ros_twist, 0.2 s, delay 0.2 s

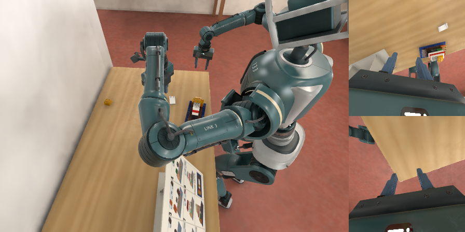R 471 -187 89, 1 0 -100, 90 44 1, 52. L 356 298 303, 0 -1 -100, -1 -100 1, 50. Base. Camera 1 650 815, 38 -48 -79, -77 -64 2

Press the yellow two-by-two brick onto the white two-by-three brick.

right_twist: {linear: {x: 0.000, y: 0.000, z: 0.000}, angular: {x: 0.00, y: 0.00, z: 0.00}}
right_gripper: {position: 0.052}
left_twist: {linear: {x: 0.000, y: 0.000, z: 0.000}, angular: {x: 0.00, y: 0.00, z: 0.00}}
left_gripper: {position: 0.050}
cmd_vel: {linear: {x: 0.011, y: -0.021}, angular: {z: 0.17}}
